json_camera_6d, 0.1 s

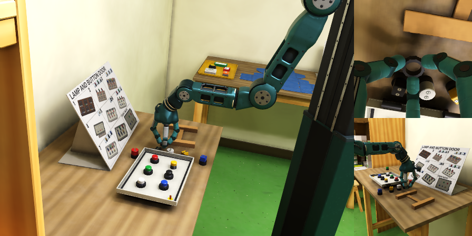R -49 93 1374, -9 91 41, 88 27 -39, 26, tips 0 -21 152, 19 11 152, -19 11 152. Base. Camera 696, 9 -90 -42
{"arm": {"position": [-0.049, 0.093, 1.374], "rotation": [0.468, -0.329, 0.820, 0.879, 0.266, -0.395], "gripper": 0.026, "thumb": [0.000, -0.021, 0.152], "index": [0.019, 0.011, 0.152], "middle": [-0.019, 0.011, 0.152]}, "base": [0.000, 0.000, 0.000]}

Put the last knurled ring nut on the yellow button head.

{"arm": {"position": [-0.048, 0.078, 1.367], "rotation": [0.468, -0.329, 0.820, 0.880, 0.264, -0.396], "gripper": 0.011, "thumb": [0.000, -0.013, 0.149], "index": [0.009, 0.005, 0.147], "middle": [-0.008, 0.005, 0.147]}, "base": [0.000, 0.000, 0.000]}
